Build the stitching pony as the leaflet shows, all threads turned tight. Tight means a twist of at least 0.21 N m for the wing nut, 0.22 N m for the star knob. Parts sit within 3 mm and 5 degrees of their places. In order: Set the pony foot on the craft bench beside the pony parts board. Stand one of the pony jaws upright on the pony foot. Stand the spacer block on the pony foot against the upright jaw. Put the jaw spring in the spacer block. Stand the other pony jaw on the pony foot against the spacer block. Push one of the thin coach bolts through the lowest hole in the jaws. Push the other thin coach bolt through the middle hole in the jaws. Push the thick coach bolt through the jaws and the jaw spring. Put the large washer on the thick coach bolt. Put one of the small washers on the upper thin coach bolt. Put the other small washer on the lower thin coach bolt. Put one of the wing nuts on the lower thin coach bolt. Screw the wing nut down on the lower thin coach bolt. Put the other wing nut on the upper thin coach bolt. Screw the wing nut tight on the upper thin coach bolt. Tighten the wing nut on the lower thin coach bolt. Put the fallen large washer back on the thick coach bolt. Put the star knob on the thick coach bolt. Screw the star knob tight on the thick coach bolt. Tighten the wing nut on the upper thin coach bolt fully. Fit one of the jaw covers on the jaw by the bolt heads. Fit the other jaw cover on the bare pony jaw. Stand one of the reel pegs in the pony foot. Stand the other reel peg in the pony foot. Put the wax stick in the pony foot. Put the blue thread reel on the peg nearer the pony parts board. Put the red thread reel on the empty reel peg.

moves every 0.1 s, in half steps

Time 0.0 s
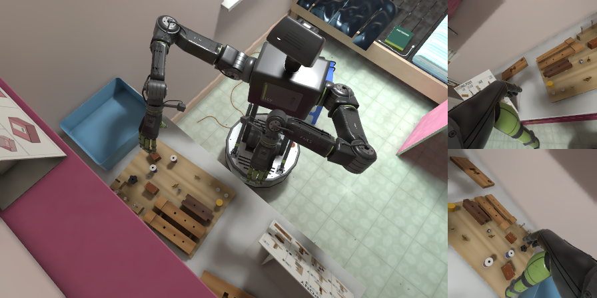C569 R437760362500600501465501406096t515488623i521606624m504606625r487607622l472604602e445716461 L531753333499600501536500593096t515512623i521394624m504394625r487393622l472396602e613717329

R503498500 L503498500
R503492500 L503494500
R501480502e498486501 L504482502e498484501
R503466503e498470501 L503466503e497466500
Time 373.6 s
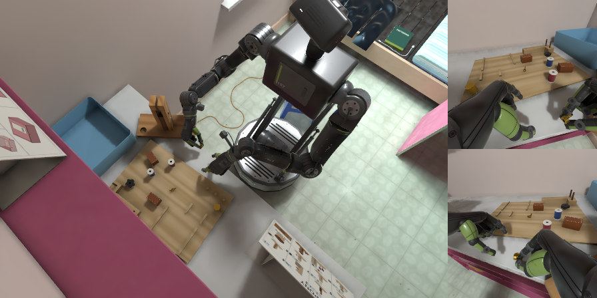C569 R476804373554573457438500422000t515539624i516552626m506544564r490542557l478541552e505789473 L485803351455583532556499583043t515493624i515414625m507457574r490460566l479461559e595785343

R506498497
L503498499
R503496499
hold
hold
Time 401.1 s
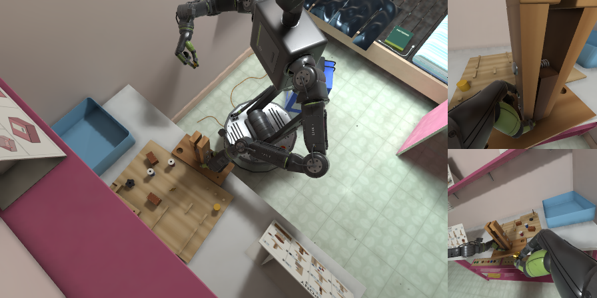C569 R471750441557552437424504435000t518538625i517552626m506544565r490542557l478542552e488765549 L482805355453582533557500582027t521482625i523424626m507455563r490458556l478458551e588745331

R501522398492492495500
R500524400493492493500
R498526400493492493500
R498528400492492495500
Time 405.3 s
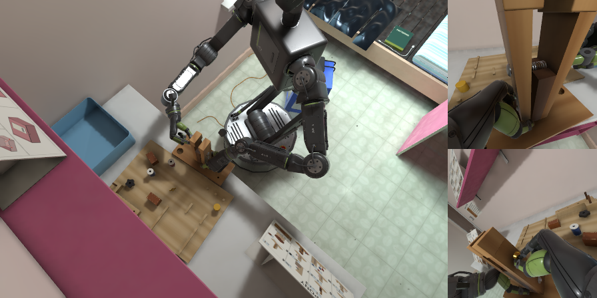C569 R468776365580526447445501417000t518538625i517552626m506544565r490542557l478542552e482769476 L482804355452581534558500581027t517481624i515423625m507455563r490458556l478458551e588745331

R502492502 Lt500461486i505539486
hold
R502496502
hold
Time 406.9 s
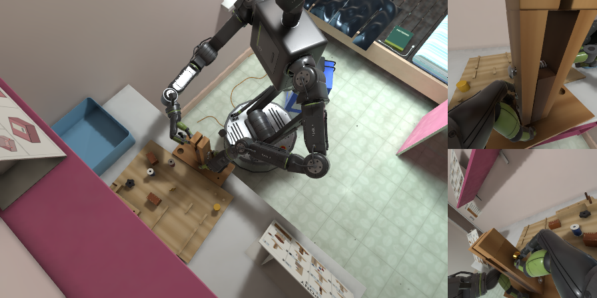C569 R469775365580526447445501417000t518538625i517552626m506544565r490542557l478542552e481768476 L482805354453581533558500582046t516495624i521410626m507457569r490460561l478460555e588745331

L517494493t499498500i495503499m500500504r500499504
L531486485l501501504
L544466484502500502500i498501500m499500502r500500502l500500502
L547446488505498506500r500500502l500500501
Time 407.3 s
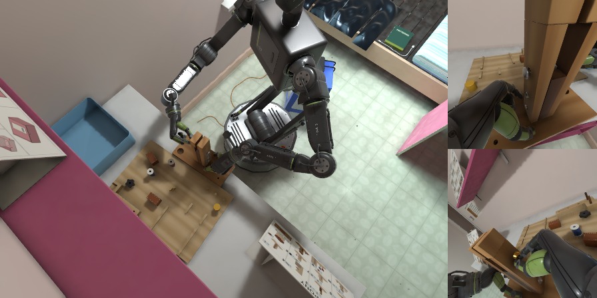C569 R469775365580526447445501417000t518538625i517552626m506544565r490542557l478542552e481768476 L488801351452581534558500582043t515493624i516413625m506457574r490459564l479461559e594740330

L544426500509498509500r500501501
L537412509511498511500r500501501
L529410516509496511500r500501501
L518418520509498511500
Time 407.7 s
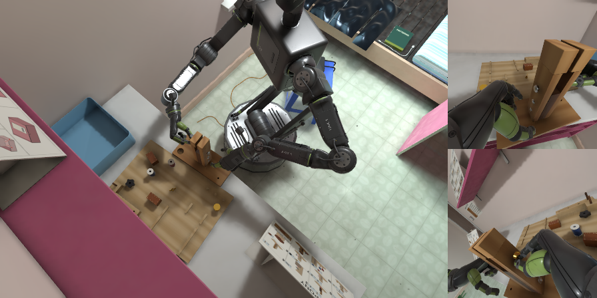C569 R469775365580526447445501417000t518538625i517552626m506544565r490542557l478542552e481768476 L496784352445575538556499583043t515493624i515414625m506457574r490460566l479461559e606727330

L508434519507498509500
L503450516505498506500
L501472510
hold
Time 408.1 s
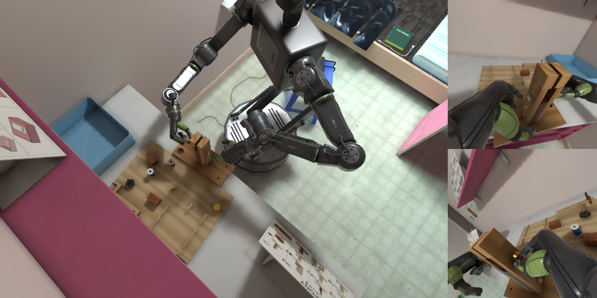C569 R469775365580526447445501417000t518538625i517552626m506544565r490542557l478542552e481768476 L497773355441570540555498584043t515493624i515414625m506457574r490460566l479461559e609723331

hold
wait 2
L502498504
L499498506
L499498506
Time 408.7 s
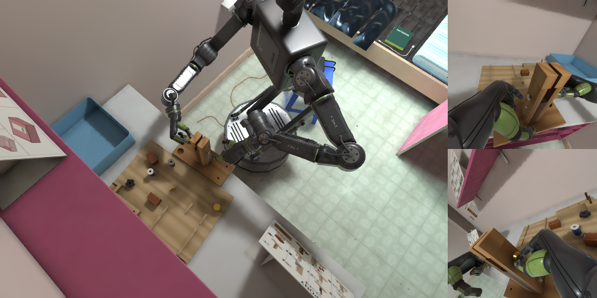C569 R469775365580526447445501417000t518538625i517552626m506544565r490542557l478542552e481768476 L497773355441570540555498584043t515493624i515414625m506457574r490460566l479461559e609723331

hold
hold
R502496502 L497500508
R502494500 L495502512
L493500513
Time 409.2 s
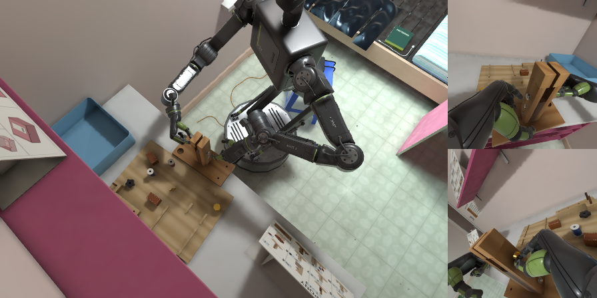C569 R469775365580526447445501417000t518538625i517552626m506544565r490542557l478542552e481768476 L496774356441570540555498584043t515493624i515414625m506457574r490460566l479461559e608724331

R502496500 L491498509
L493498507
L495498508
R502498504 L496496506
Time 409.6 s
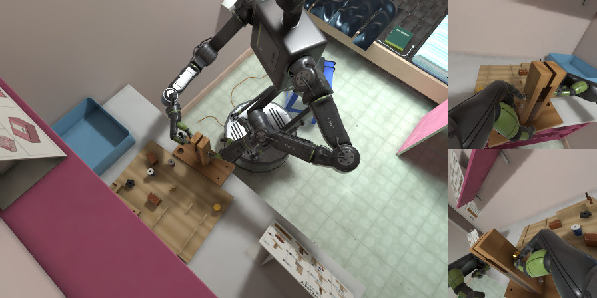C569 R469775365580526447445501417000t518538625i517552626m506544565r490542557l478542552e481768476 L494774358441570540555498584043t515493624i515414625m506457574r490460566l479461559e606726330

L496496506
L496498506
L497498506
L497496506
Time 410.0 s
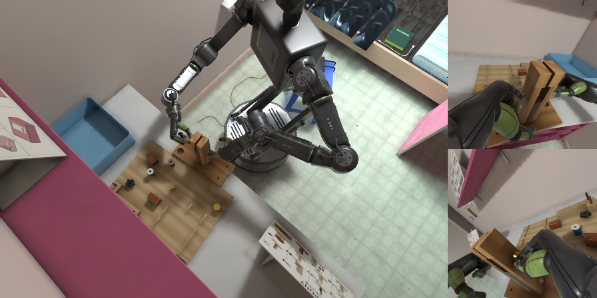C569 R469775365580526447445501417000t518538625i517552626m506544565r490542557l478542552e481768476 L493774358441570540555498584043t515493624i515414625m506457574r490460566l479461559e605727330

L497496506
hold
L500498502
hold
